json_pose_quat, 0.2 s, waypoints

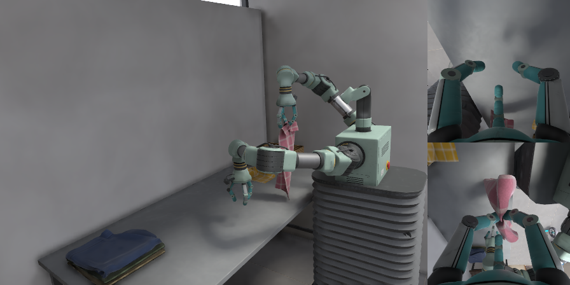R 368 60 1188, -1 0 -100, -82 57 0, 34, tips 0 -4 144, 10 7 146, -50 29 147. L 437 391 894, 0 0 -100, 94 34 0, 56, tips 0 36 147, 31 -18 146, -31 -18 147. Base. Camera -325 1475 1492, 62 -75 -24, -78 -62 -8
{"right": {"position": [0.368, 0.060, 1.188], "rotation": [0.004, 0.464, -0.886, -0.001], "gripper": 0.034, "thumb": [0.000, -0.004, 0.144], "index": [0.010, 0.007, 0.146], "middle": [-0.050, 0.029, 0.147]}, "left": {"position": [0.437, 0.391, 0.894], "rotation": [0.000, -0.573, -0.820, 0.001], "gripper": 0.056, "thumb": [0.000, 0.036, 0.147], "index": [0.031, -0.018, 0.146], "middle": [-0.031, -0.018, 0.147]}, "base": [0.000, 0.000, 0.000]}

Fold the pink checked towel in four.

{"right": {"position": [0.367, 0.060, 1.189], "rotation": [0.001, 0.453, -0.892, -0.003], "gripper": 0.019, "thumb": [0.000, 0.003, 0.141], "index": [-0.002, -0.001, 0.138]}}
